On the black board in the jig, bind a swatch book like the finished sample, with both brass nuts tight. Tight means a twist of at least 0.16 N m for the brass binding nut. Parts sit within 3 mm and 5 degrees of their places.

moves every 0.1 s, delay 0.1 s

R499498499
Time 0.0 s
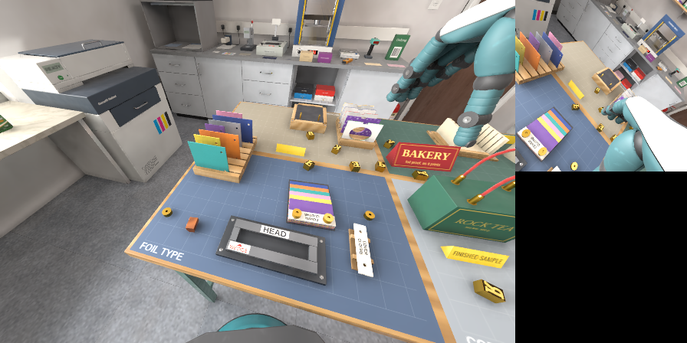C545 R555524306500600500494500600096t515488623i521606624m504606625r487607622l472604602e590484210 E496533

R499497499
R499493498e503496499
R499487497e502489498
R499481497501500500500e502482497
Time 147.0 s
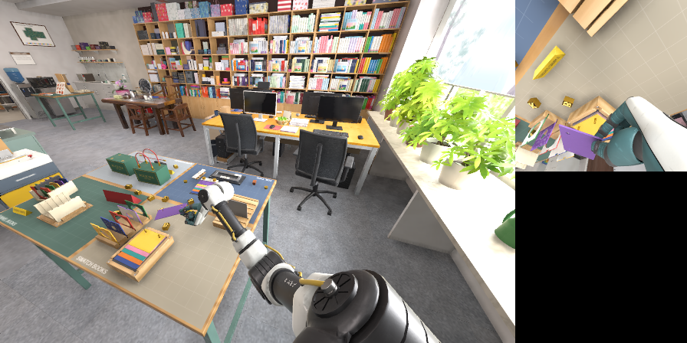C532 R422633381402511515508597479000t515542625i516555626m507544568r490542560l478541554e508622311 E454532

R500498498500500500500
hold
hold
R500498499
B501504498
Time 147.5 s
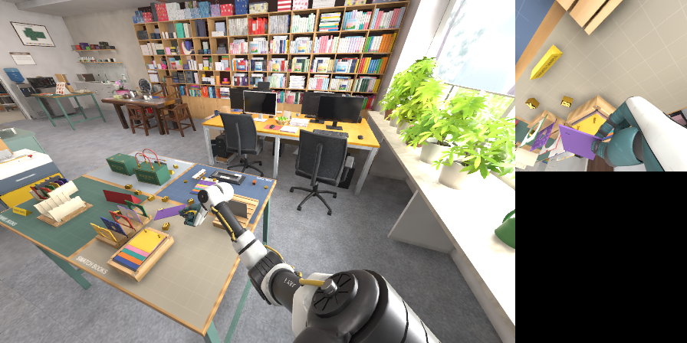C532 R421633380402511515507597478000t515542625i516555626m507544568r490542560l478541554e508622311 E454532

B502510493
B504518488
B506526483
B508533479
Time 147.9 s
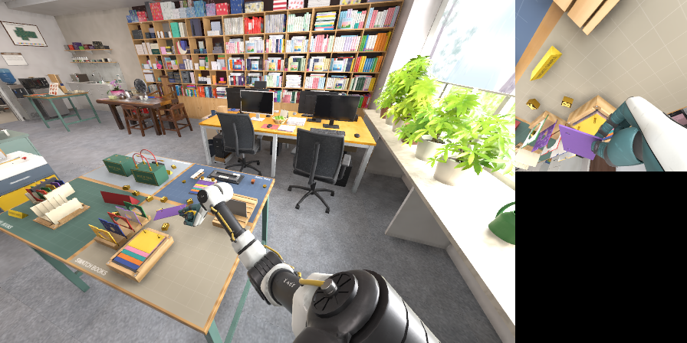C532 R420633380402511515507597478000t515542625i516555626m507544568r490542560l478541554e506622310 E454532

B510539474
B512545470
B513551467
B514555464
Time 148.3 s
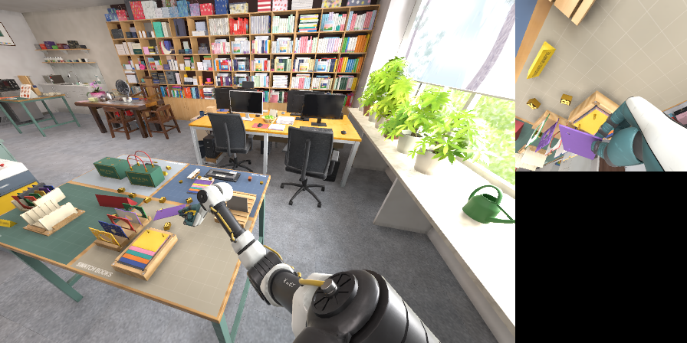C532 R421633380402511515507597479000t515542625i516555626m507544568r490542560l478541554e508622312 E454532

B516559461
B517563458
B517565457
B518567456
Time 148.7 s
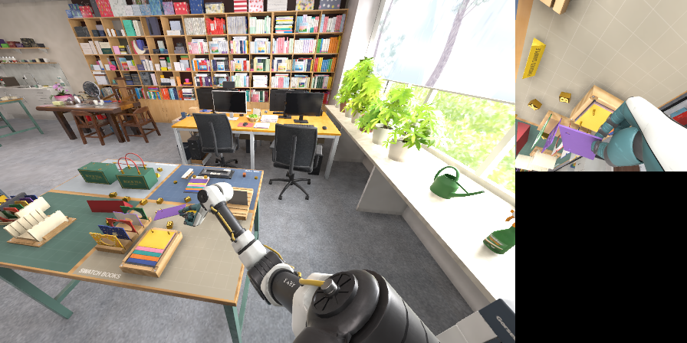C532 R421633380402511515508597479000t515542625i516555626m507544568r490542560l478541554e509622313 E454532

B519568455
B519568455
Rt502506498 B518568454
B518567455
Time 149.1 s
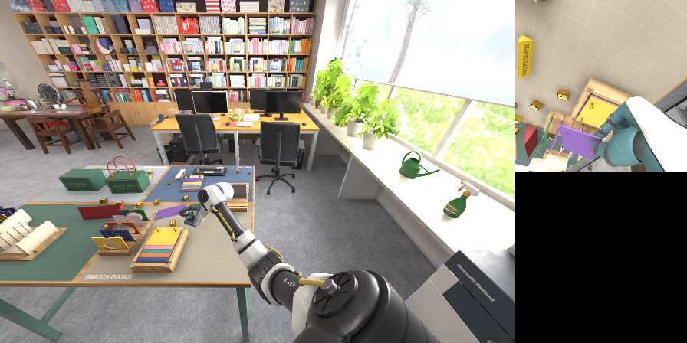C532 R421633381402511515508597479000t515541625i516555626m507544568r490542560l478541554e510622314 E454532

B517564457
B516561460
B515558462
B514553465
